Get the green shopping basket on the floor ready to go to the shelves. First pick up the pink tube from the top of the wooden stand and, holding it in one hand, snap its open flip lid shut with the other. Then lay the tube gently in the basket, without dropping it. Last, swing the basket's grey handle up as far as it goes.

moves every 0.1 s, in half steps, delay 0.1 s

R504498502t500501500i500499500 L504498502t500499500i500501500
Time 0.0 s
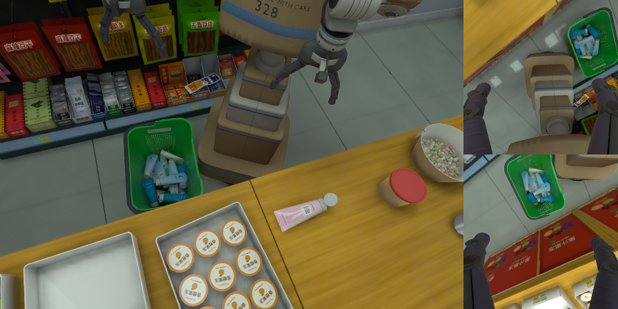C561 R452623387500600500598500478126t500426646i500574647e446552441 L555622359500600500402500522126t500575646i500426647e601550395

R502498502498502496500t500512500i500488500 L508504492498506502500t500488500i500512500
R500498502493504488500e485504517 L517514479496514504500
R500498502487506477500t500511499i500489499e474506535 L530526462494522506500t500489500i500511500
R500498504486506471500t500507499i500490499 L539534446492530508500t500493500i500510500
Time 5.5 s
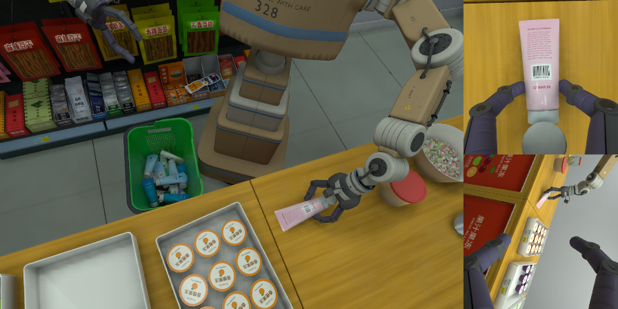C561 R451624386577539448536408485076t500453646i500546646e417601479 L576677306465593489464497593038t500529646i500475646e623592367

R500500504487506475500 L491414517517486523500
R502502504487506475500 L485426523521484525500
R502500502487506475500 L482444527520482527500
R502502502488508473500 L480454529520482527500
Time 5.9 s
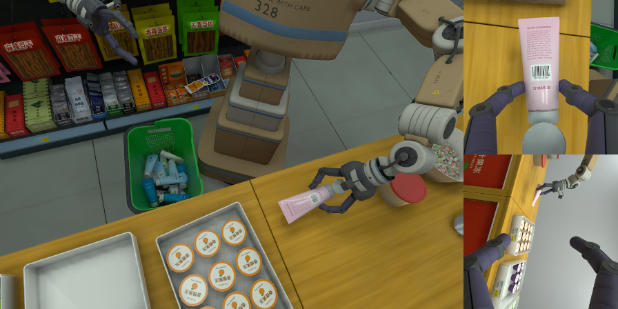C561 R451625386580520443519402492076t500453646i500546646e418609484 L574661309452588495456482588038t500529646i500474646e630585368

R502500504488508473500 L478462531520482527500
R504500502488506473500 L476466533520484527500
R512502497487506475500 L476470533520484527500
R527500490487504477500 L476472533520484527500
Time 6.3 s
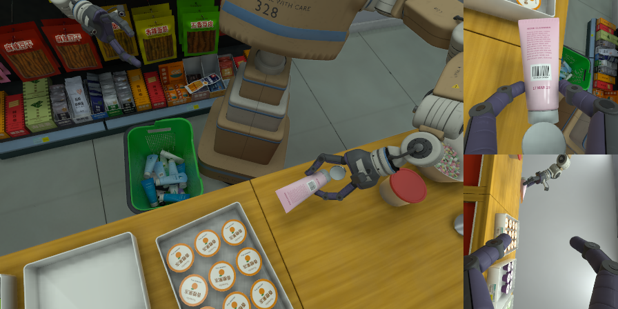C561 R451625386579500438499400500076t500453646i500546646e420617487 L568652315436577499451460578038t500529646i500474646e639585369

R547498477e503526482 L476472533520482527500
R566496466498496496500 L476470533520482527500
R576494460502494502500 L476472533520482527500
R579494459502494504500 L476472535520484527500
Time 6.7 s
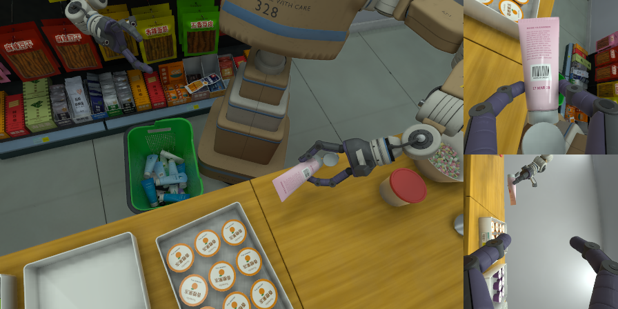C561 R459625381578488438489401505076t500453646i500546646e421623484 L562646321423564500451441564038t500529646i500474646e649590370

R576496460502496506500 L474470535520484527500
R576496460502494506500 L474470535520484527500
R576496460502494506500 L476472535520482527500
R579496459502494506500 L476472535520482527500
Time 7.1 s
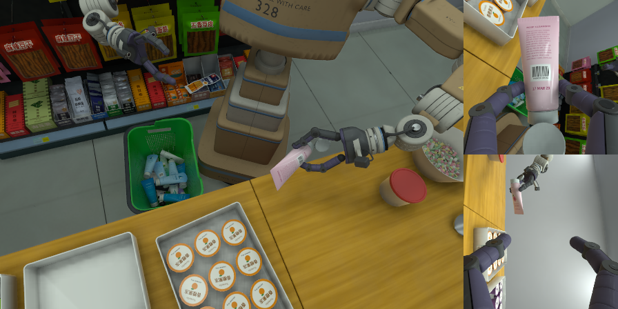C561 R475625372581490442491401504076t500453646i500546646e422628474 L556641328413548498457424548038t500528646i500474646e657597372

R579496459502494506500 L474472535520484527500
R581494459502494506500 L472472534520482527500
R576496460504494506500 L474472535520482527500
R576496460504494506500 L474470535518482527500
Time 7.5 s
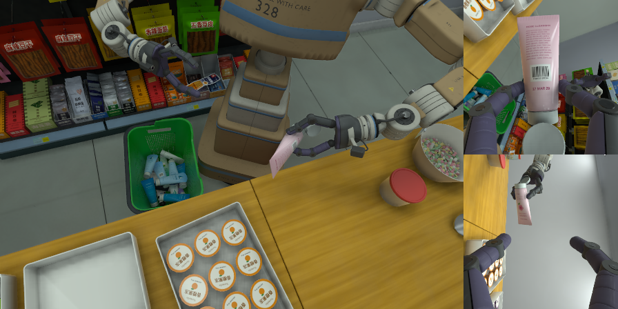C561 R491624363584493446493400503076t500453646i500546646e425635459 L550635334406532492467411531038t500528646i500474646e662604375

R575496458502494506500 L474472535518484527500
R575496458502494506500 L472472534520484527500
R574496460502494506500 L472472534520482527500
R572496462502494506500 L474472535518484527500
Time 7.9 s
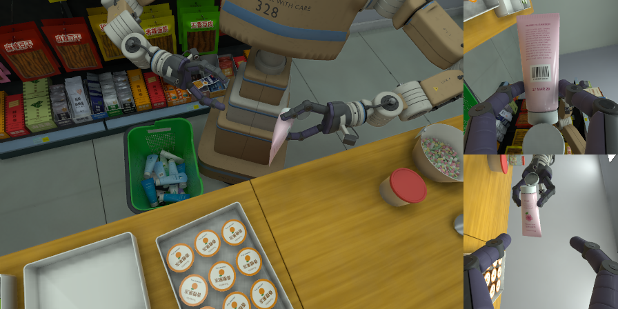C561 R507624354587497450497400501076t500453646i500546646e432638443 L544629341403515483483402514038t500528646i500474646e664611376

R564496468 L478476533517486523500
R548496475502498502500 L482480525513488517500
R527496488 L489486515507494510500
R510496497
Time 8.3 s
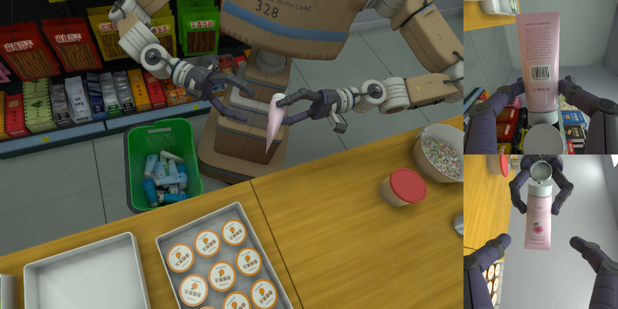C561 R520624347588499453500400500076t500453646i500546646e439638431 L539624346404502474498400500038t500528646i500474646e662618377

hold
L500498502498500500500
hold
hold
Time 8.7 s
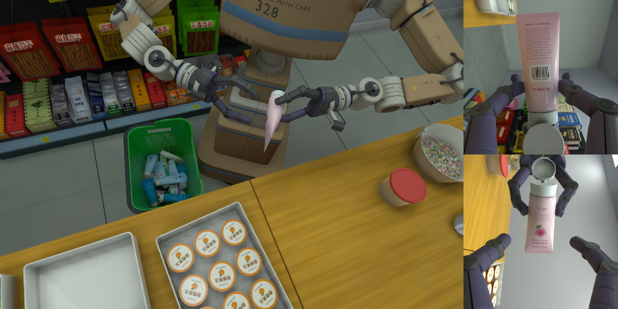C561 R522624346588500453500400500076t500453646i500546646e440638430 L538624347404500473500400499038t500528646i500474646e661619376

L502498502
hold
hold
R498498502
hold
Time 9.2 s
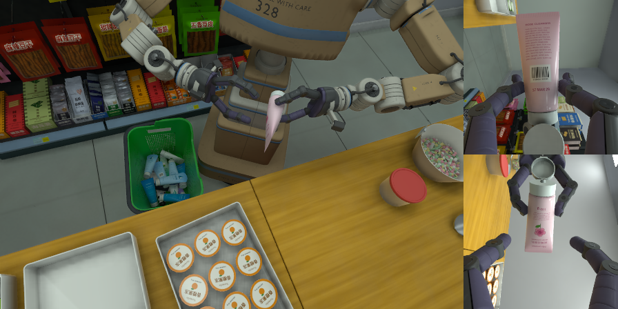C561 R522624346588500453500400500076t500453646i500546646e440638430 L539624346404500473500400500038t500528646i500474646e661619377

hold
hold
R510496499t500505500i500495500
R520496495
R531496490t500505500i500495500
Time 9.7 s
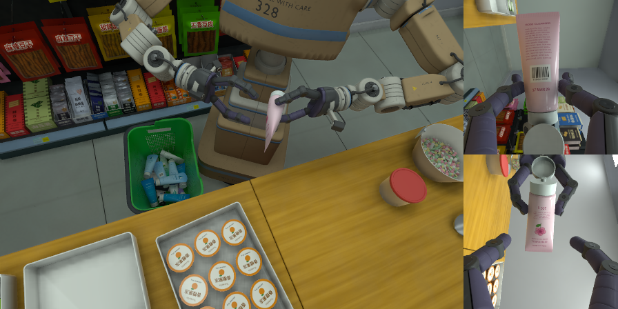C561 R522624346588500453500400500074t500454646i500545646e440638430 L539624347404500473500400500038t500528646i500474646e661619377

R537498486502502500500t500505500i500495500
R539496486t500504500i500495500
R539496486t500505500i500495500
R533496488500502502500t500505500i500495500
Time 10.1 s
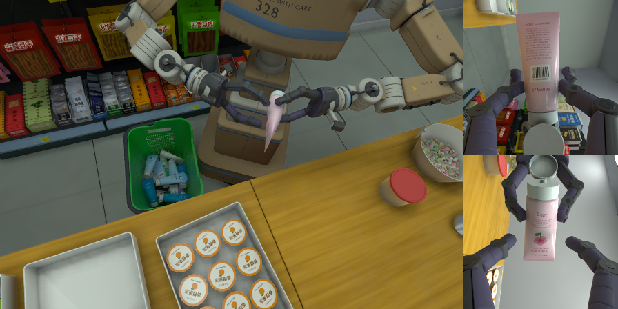C561 R529624343588500453500400499062t500461646i500539646e445639425 L539624346404500473500400500038t500528646i500474646e661619377

R527498492t500505500i500495500
R514496497502502500500t500505500i500495500
Rt500505500i500495500
Rt500505500i500495500
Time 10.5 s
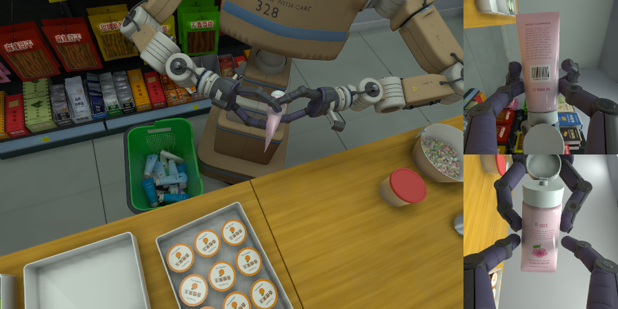C561 R534623340588501452500400498050t500466646i500534646e448639422 L539624346404500473500400500038t500528646i500474646e661619377

Rt500500499i500495500
Rt500499500i500495500
Rt500503500i500499500
R500498502t500508499i500495499
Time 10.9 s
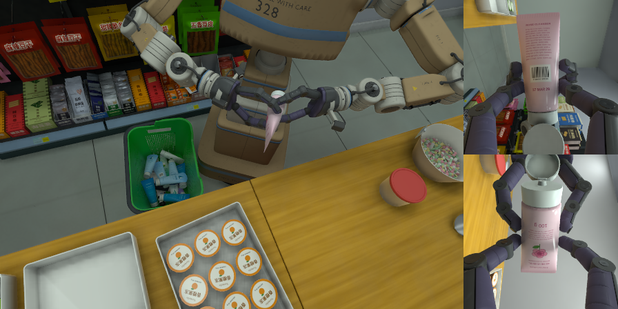C561 R534623340588501452500400498045t500467646i500529647e448639422 L539624346404500473500400500038t500528646i500474646e661619377

Rt500511498i500492498
Ri500489497 Lt500495499i500509498
Rt500512497i500485496 Lt500498500i500503500
Ri500484496 Lt500501500i500499500
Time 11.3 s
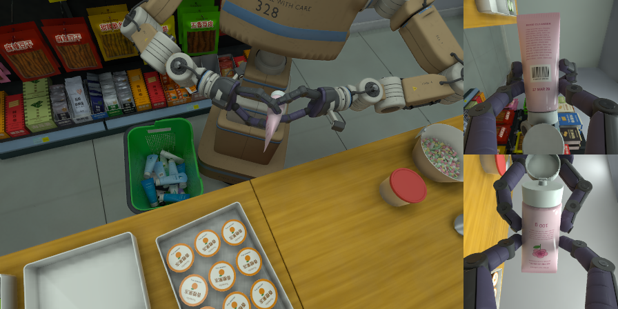C561 R534624340588501452500400498042t500470646i500529646e448639422 L539624346404500473500400500038t500529646i500474646e661619377

Rt500513497i500484496 Lt500503500i500497500
Lt500505500i500495500
Lt500506500i500493500
Lt500503500
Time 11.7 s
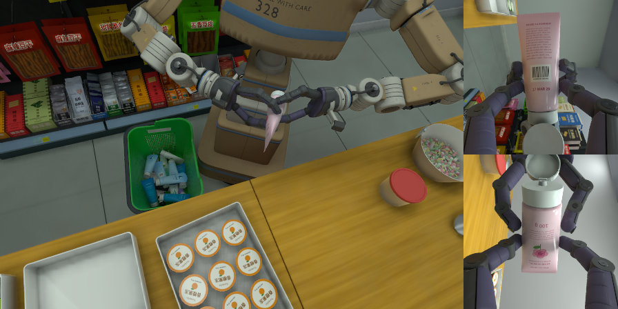C561 R534624340588501452500400498042t500470646i500529646e448639422 L539624346404500473500400500046t500532646i500470647e661619377

Li500497500
L502498502
L512496501
L524496501
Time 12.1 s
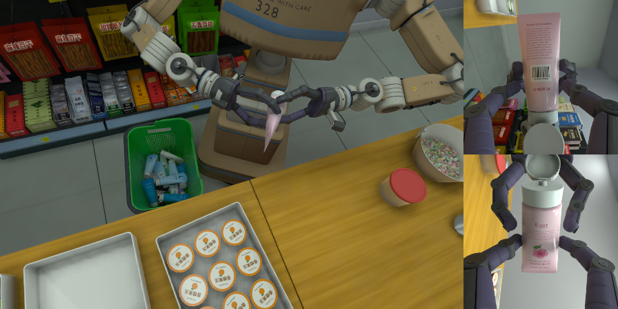C561 R534624340588501452500400498042t500470646i500529646e448639422 L539624346404500473500400500052t500535646i500466647e662619377

L538496500
L546500501502502500500
L544512509502508500500
L537526516502514500500e529498520
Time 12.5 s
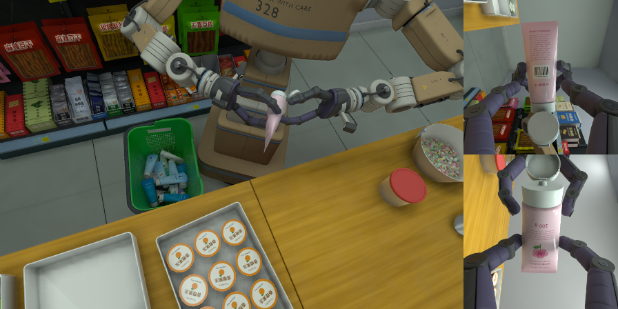C561 R534623340588501452500400498042t500470646i500529646e448639422 L547624346403501474500400499052t500535646i500466647e667618380

L529534524500518500500e515502513
L522534529500522500500
L512522533500522500500
L508508535500522500500
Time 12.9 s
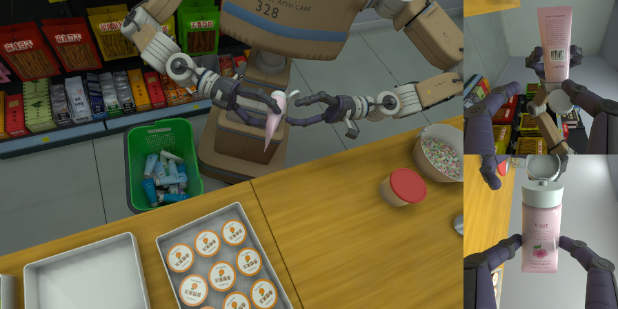C561 R534624340587501452500400498042t500470646i500529646e448639422 L553631351401501487500400499052t500535646i500466647e673618384

L502498536500520500500
L496496534500514500500
L486498531500508500500
L478498529
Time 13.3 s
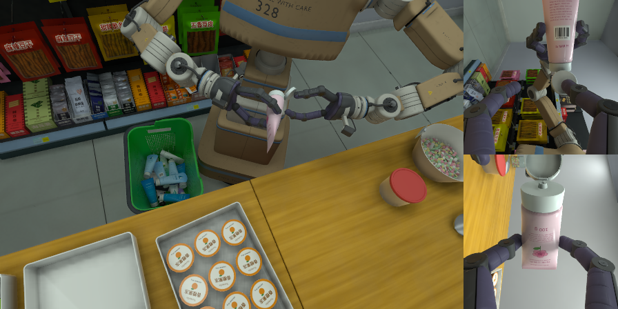C561 R534623340588501452500400498042t500470646i500529646e448639422 L553632358400500499500400498052t500535646i500466647e673618384

L471496522
L467496514
L465496508
L470498500
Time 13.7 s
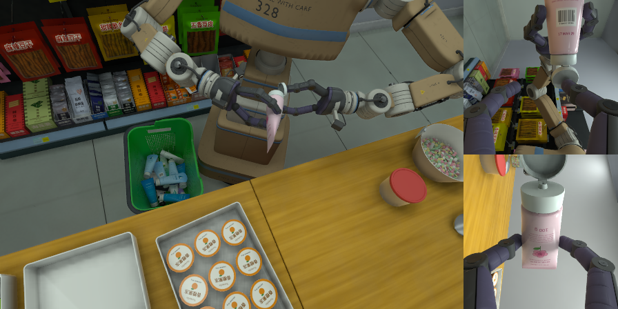C561 R534624340588501452500400498042t500470646i500529646e448639422 L547632362400500499500400499052t500535646i500466647e670619382

L478498493
L487498489
L493496490
L497496488
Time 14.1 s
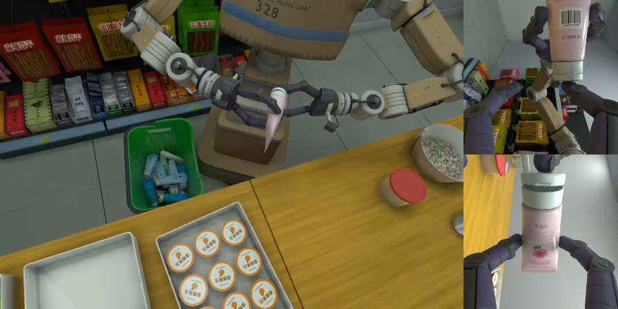C561 R534624340587501451500400498042t500470646i500529646e448639422 L542632360400500500500400498052t500535646i500466647e666620380

L499496488
L499498488
L498498492
hold
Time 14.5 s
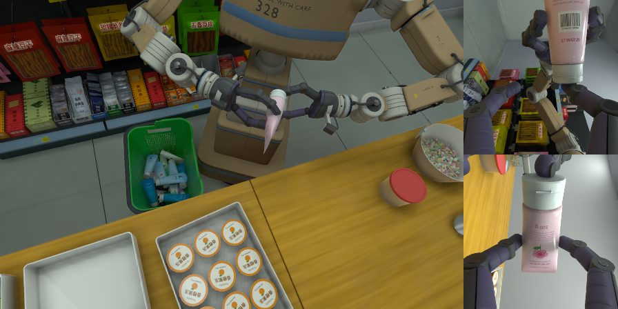C561 R534624340587501451500400498042t500470646i500529646e448639422 L542632359400500500500400499052t500535646i500466647e665620379

hold
L506498508
R500498508 L513496519500500498500
R482504507502500508500 L527486520498502494500
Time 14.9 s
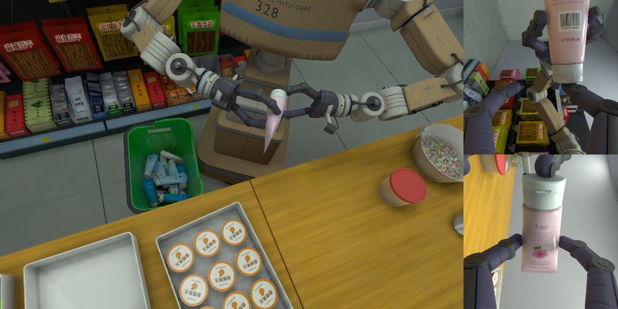C561 R534624340587501452500400498042t500470646i500529646e449639422 L542632359400500500500400499052t500535646i500466647e665620379

R460514506505500518500 L533474516495506488500
R441528513506498526500 L517460511489510479500
R431544522508498533500 L498448506486512473500e489422481
R430558538508498533500 L486442505484514469500e477414477
